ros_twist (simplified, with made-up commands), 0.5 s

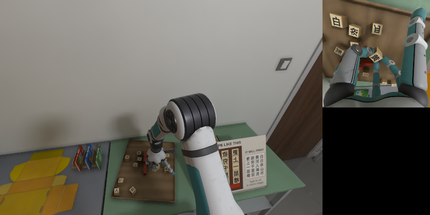R 549 91 78, 0 0 -100, -51 86 0, 27, tips 0 -22 147, 104 -34 137, 12 17 147, -13 18 146, -102 -34 138. Base. Camera 29 170 876, 80 -16 -58, -20 -98 0

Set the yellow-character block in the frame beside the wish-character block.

twist: {linear: {x: 0.048, y: -0.106, z: 0.052}, angular: {x: 0.00, y: 0.00, z: -1.05}}
gripper: {position: 0.013}
thumb: {thumb_x: 0.000, thumb_y: 0.000, thumb_z: 0.000}
index: {index_x: 0.000, index_y: 0.000, index_z: 0.000}
middle: {middle_x: 0.000, middle_y: 0.000, middle_z: 0.000}
ring: {ring_x: 0.000, ring_y: 0.000, ring_z: 0.000}
little: {little_x: 0.000, little_y: 0.000, little_z: 0.000}
cmd_vel: {linear: {x: 0.000, y: 0.000}, angular: {z: 0.000}}
